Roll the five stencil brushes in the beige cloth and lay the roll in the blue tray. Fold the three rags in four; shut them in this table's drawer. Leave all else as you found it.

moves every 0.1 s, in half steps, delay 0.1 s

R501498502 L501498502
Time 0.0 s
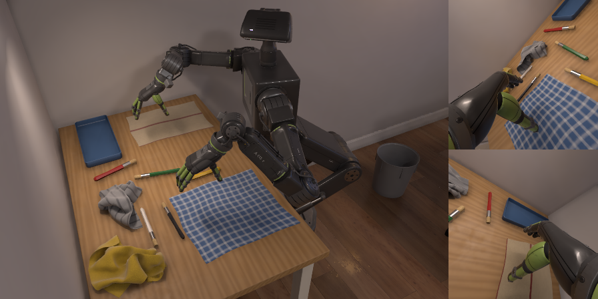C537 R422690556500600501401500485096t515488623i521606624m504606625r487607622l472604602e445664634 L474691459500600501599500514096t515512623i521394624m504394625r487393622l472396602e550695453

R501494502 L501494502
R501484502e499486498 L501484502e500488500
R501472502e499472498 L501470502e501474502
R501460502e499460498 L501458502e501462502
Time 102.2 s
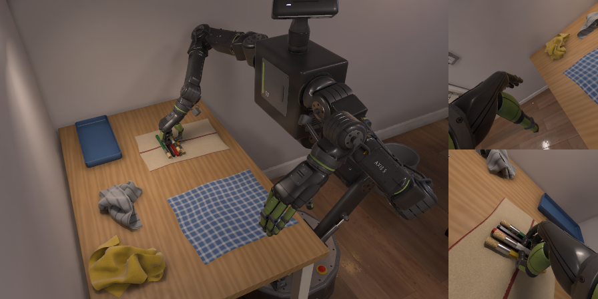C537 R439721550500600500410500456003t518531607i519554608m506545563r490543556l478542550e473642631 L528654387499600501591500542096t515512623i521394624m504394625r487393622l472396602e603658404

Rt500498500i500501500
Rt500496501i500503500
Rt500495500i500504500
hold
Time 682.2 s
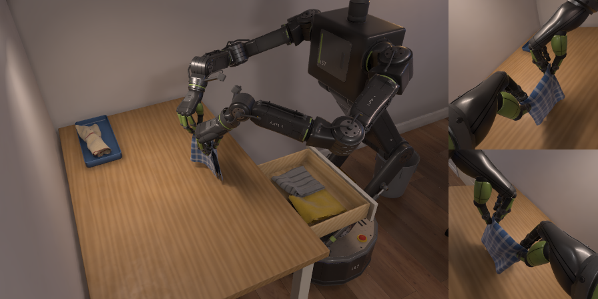C537 R470682514516597483438496421000t514535625i519550625m504550625r487547621l472549609e507653611 L480682493498597524600504495001t515471624i521455624m504455625r487453622l472451609e578651457

R503498501
hold
hold
hold
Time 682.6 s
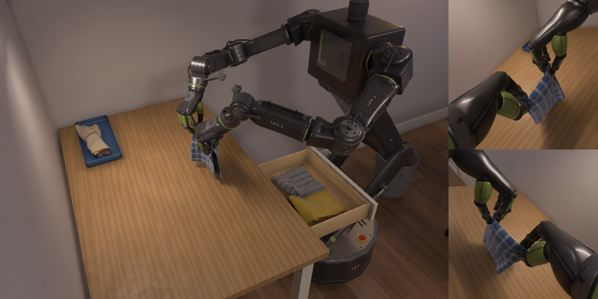C537 R470682514516597483438496421000t514535625i519550625m504550625r487547621l472549609e507653611 L480682493498597524600503495001t515471624i521454624m504455625r487453622l472451609e578651457

hold
hold
hold
hold
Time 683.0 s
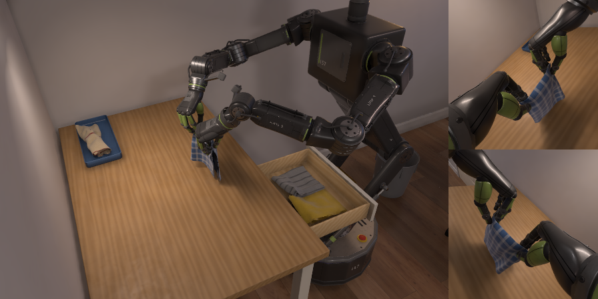C537 R470682514516597483438496421000t514535625i519550625m504550625r487547621l472549609e507653611 L480682493498597524600504495001t515471624i521454624m504455625r487453622l472451609e578651457

hold
hold
hold
hold
hold
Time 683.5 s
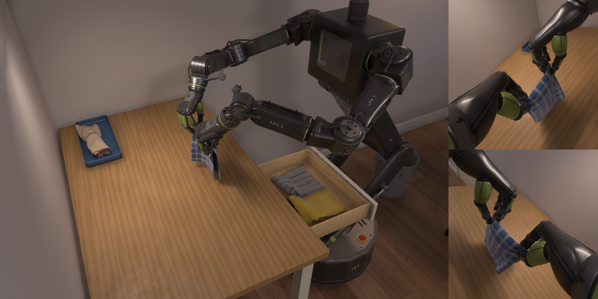C537 R470682514516597483438496421000t514535625i519550625m504550625r487547621l472549609e507653611 L480682493498597524600504495001t515471624i521454624m504455625r487453622l472451609e578651457

hold
hold
hold
hold
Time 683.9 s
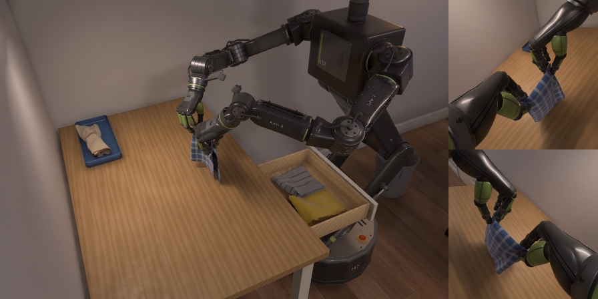C537 R470682514516597483438496421000t514535625i519550625m504550625r487547621l472549609e507653611 L480682493498597524600503495001t515471624i521454624m504455625r487453622l472451609e578651457

hold
R513496506 L514496508
R526496511499500498500 L527496513
R537496518 L539498517
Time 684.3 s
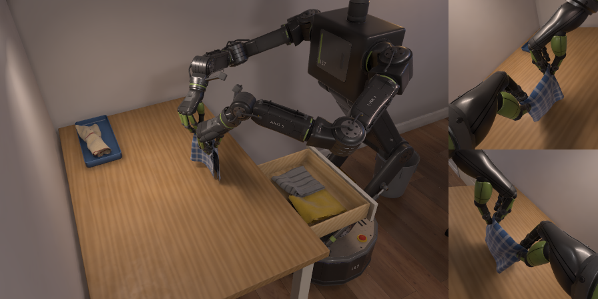C537 R473682515517597483438497421000t514535625i519550625m504550625r487547621l472549609e507654613 L483682494498597524600504495001t515471624i521454624m504455625r487453622l472451609e579651456

R544496519 L544498519
R544496519 L544496519498500501500
R542498520 L542498520
R536498516 L534498517
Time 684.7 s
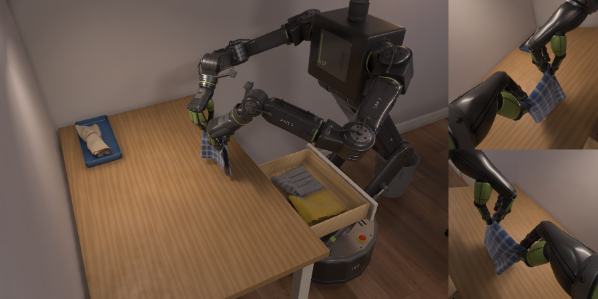C537 R481682519517597482438497422000t514535625i519550625m504550625r487547621l472549609e507655617 L491682498497597524600504495001t515471624i521454624m504455625r487453622l472451609e584653453

R526498511 L527498513
R516498507 L516498507
hold
hold
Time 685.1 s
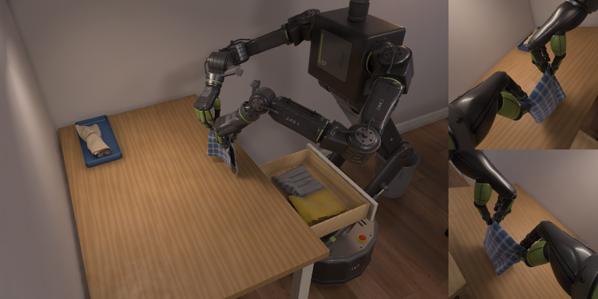C537 R485682521517597482438497421000t514535625i519550625m504550625r487547621l472549609e508657621 L495682500498597524600504495001t515471624i521455624m504455625r487453622l472451609e587654452

hold
B499501500
B493505500
B481513500
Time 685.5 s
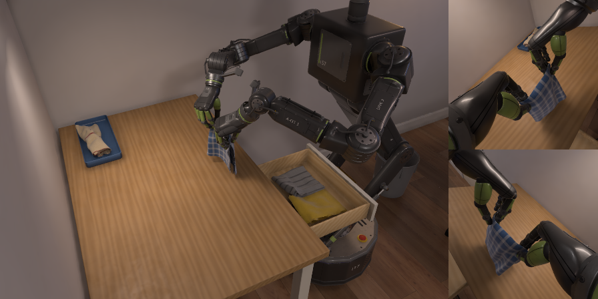C537 R486682521518597482438497421000t514535625i519550625m504550625r487547621l472549609e509657621 L495682500498597524600503495001t515471624i521455624m504455625r487453622l472451609e588654451

L508494499500500500500 B468522499
B460529499
B457531500
B461527500
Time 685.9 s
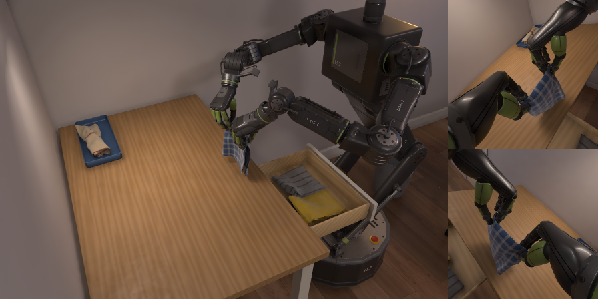C537 R503681518517597482438497421000t514535625i519550625m504550625r487547621l472549609e522657619 L512682497498597524600503494001t515471624i521455624m504455625r487453622l472451609e601653449

B471520500
B485511499
L488504507 B495507500
B498513500
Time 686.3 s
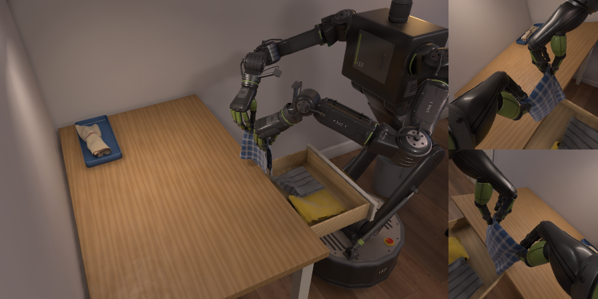C537 R516681516517597482438497422000t514535625i519550625m504550625r487547621l472549609e538657615 L525682495498597524600504494001t515471624i521455624m504455625r487453622l472451609e616654446

B495527500
B491540500
B488550500
B487554500
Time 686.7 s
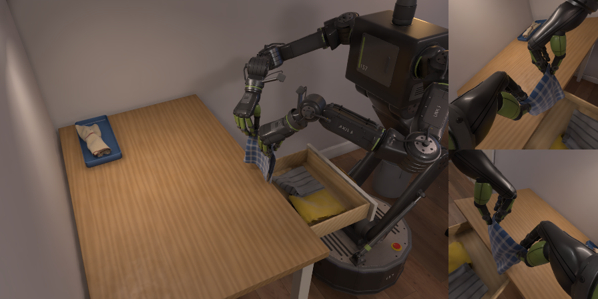C537 R522682506518597482438497422000t514535625i519550625m504550625r487547621l472549609e544657607 L532682485499597524600503494001t515471624i521455624m504455625r487453622l472451609e623653438

B487555500
B488551500
B490543500
B492532500
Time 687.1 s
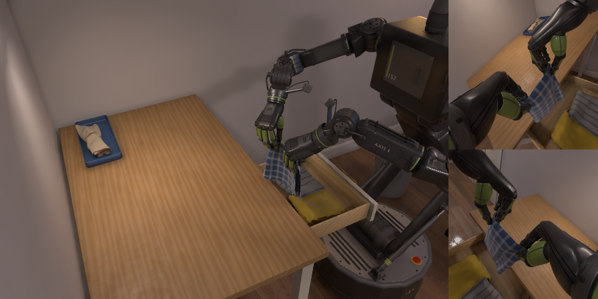C537 R539682485517597483438497422000t514535625i519550625m504550625r487547621l472549609e562657585 L549682464498597524600503494001t515471624i521455624m504455625r487453622l472451609e640654416

B495519500
hold
hold
hold
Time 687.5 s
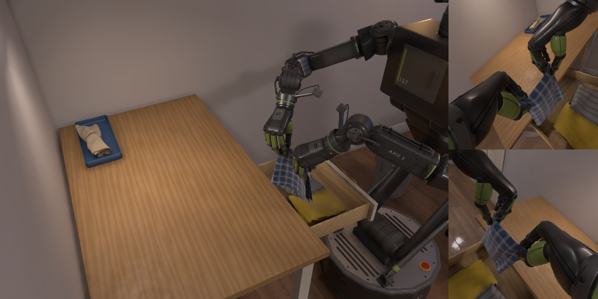C537 R542682482517597483438497422000t514535625i519550625m504550625r487547621l472549609e565657582 L551682461498597524600503494001t515471624i521455624m504455625r487453622l472451609e642653412

hold
hold
hold
hold
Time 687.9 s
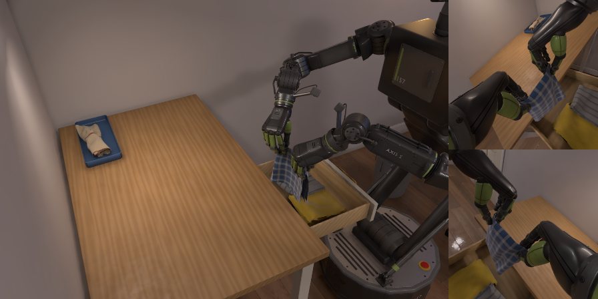C537 R542682481517597482438497422000t514535625i519550625m504550625r487547621l472549609e565657582 L551682460498597524600503494001t515471624i521455624m504455625r487453622l472451609e643653412

hold
hold
hold
hold
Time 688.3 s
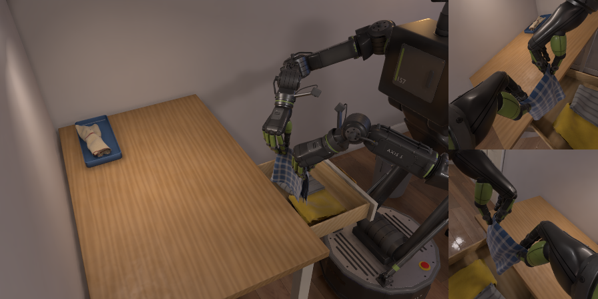C537 R542682482517597482438497422000t514535625i519550625m504550625r487547621l472549609e565657582 L551682460498597524600503494001t515471624i521455624m504455625r487453622l472451609e643654412

hold
hold
hold
hold
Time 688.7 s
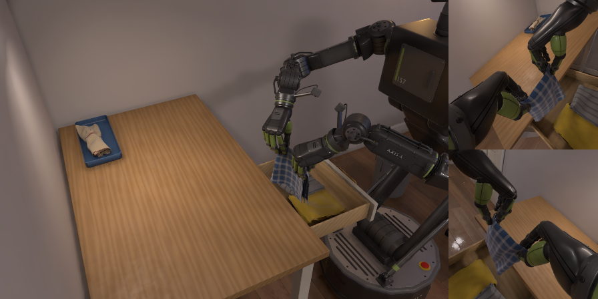C537 R542682481517597482438497422000t514535625i519550625m504550625r487547621l472549609e565657582 L551682460498597524600503494001t515471624i521455624m504455625r487453622l472451609e643654412

hold
hold
hold
hold
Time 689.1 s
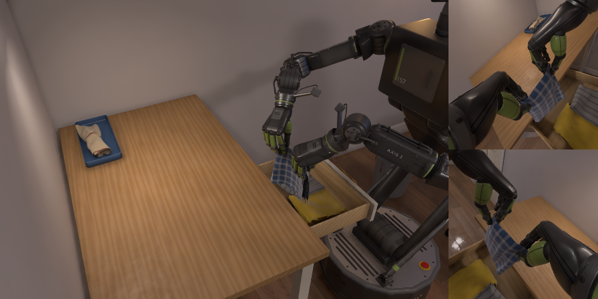C537 R542682481517597482438497422000t514535625i519550625m504550625r487547621l472549609e565657582 L551682460498597524600503494001t515471624i521455624m504455625r487453622l472451609e643654412

hold
hold
hold
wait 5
R513498506 L513498506
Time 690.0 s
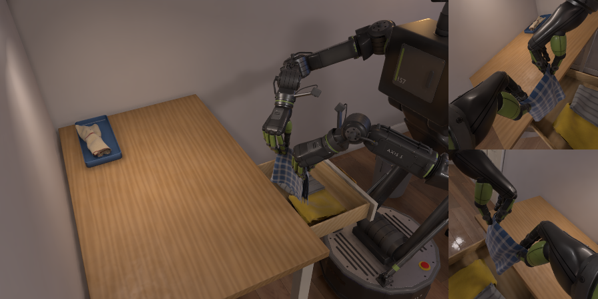C537 R542682481517597482438497422000t514535625i519550625m504550625r487547621l472549609e565657582 L551682460498597524600503494001t515471624i521455624m504455625r487453622l472451609e643654412

R525500509 L525500509500502500500
R536504514 L536504514498504501500
R541506516500498500500 L539504517
R543508517501498502500 L544506519500504500500
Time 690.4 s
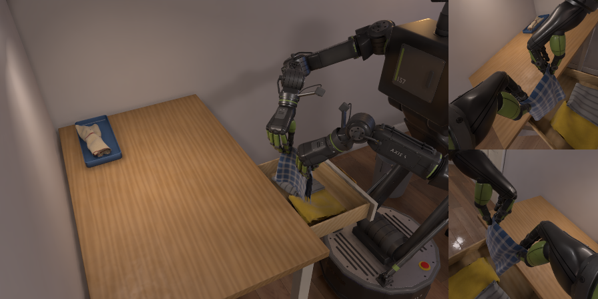C537 R546682483517597482438497422000t514535625i519550625m504550625r487547621l472549609e566658584 L556683462498597524600503493001t515471624i521455624m504455625r487453622l472451609e646654411

R546508519 L546508519500504500500
R548510520500498500500 L546510519498504501500
R548510520 L547510520497506499500
R546512519 L545510521
